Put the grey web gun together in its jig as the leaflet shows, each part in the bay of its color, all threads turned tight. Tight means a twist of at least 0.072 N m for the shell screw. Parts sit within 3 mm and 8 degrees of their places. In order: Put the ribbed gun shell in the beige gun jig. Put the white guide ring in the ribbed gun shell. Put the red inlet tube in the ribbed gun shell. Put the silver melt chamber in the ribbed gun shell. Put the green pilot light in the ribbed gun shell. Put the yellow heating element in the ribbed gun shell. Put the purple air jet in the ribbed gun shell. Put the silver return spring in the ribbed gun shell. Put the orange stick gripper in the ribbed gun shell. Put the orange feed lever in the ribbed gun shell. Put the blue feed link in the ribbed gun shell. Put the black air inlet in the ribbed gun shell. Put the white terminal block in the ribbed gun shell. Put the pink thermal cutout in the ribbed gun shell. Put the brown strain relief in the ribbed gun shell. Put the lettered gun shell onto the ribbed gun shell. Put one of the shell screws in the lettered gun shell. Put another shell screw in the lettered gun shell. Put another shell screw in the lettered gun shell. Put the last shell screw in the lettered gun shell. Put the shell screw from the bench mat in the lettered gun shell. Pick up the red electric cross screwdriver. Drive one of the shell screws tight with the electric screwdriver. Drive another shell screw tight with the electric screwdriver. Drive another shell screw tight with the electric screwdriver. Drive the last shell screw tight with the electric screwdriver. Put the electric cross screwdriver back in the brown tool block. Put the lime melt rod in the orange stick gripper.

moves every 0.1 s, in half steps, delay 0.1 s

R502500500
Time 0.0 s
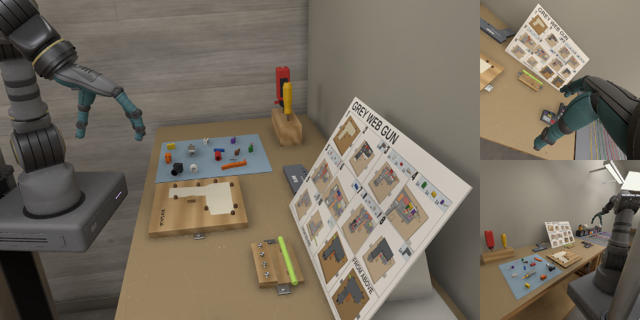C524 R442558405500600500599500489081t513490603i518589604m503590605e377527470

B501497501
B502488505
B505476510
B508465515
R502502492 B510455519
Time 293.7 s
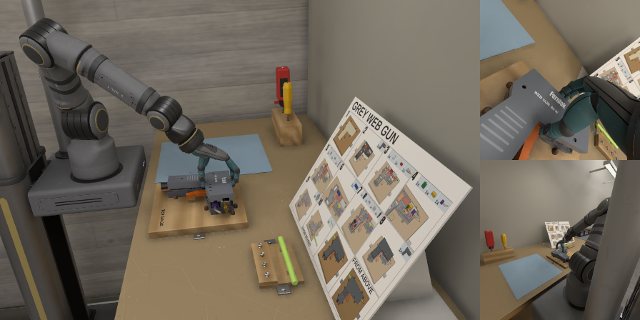C524 R476622479500600494599500512058t513504605i517575605m503575605e385535492

R500502496504498500500t500527497
R500502496506498502500
R500504496508498502500
R502504498508500502500
R502504498508500500500
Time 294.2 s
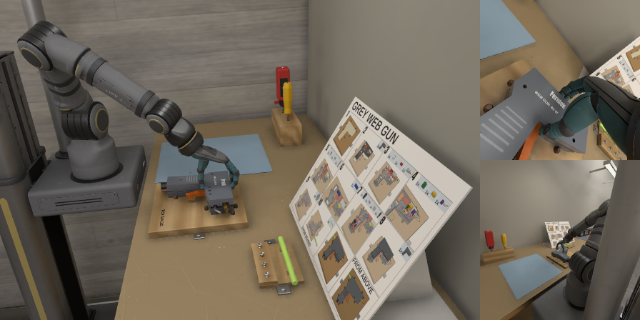C524 R476623478500600497599501512058t513504605i517575605m503575605e385536490

R502504500
R502504500504502500500
hold
hold
hold
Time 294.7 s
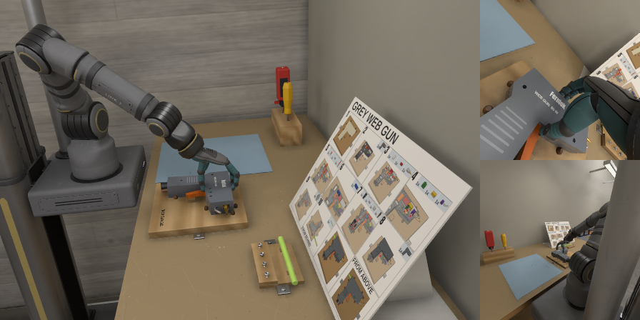C524 R476624478500600501599500512058t513504605i517574605m503575605e385537488

R500502500t500514500i500491500m500495500
Rt501500500i500500501m500499500
Rt500499500i500501500m500501500
Rt500499500i500502500m500502500
Rt500499500i500502500m500502500
Rt500498500i500503500m500503500
Rt500494500i500506500m500507500
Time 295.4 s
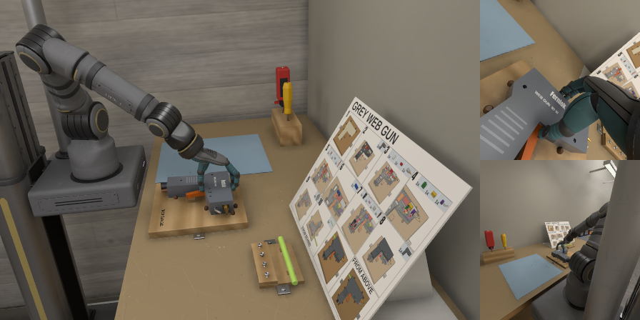C524 R476624478500600501599500511063t513501605i517577606m503577605e385537488

hold
Ri500504500
hold
R502488500
R502466500
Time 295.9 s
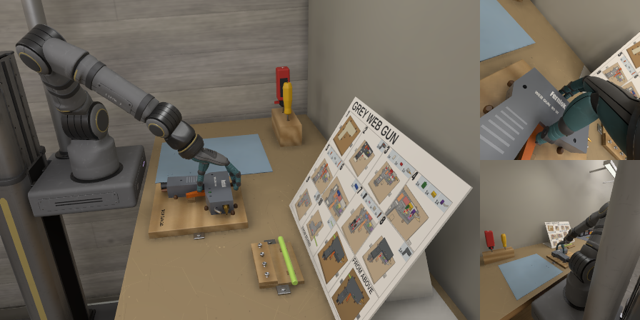C524 R476624478500600501599500511076t513495605i517584606m503584605e385537487

R500460500m501500500
R500470502
hold
R502496500
R502498500
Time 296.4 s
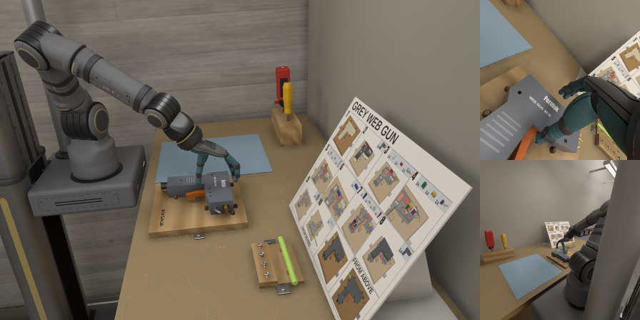C524 R476618478500600501599500511076t513495605i517584606m504584605e383536490

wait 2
Ri500501500m500495500
Rt500498499i498503499m500477494
Rt500496499i496504498m500458476
Rt500495499i496504498m501461464
Ri498503499m499478468
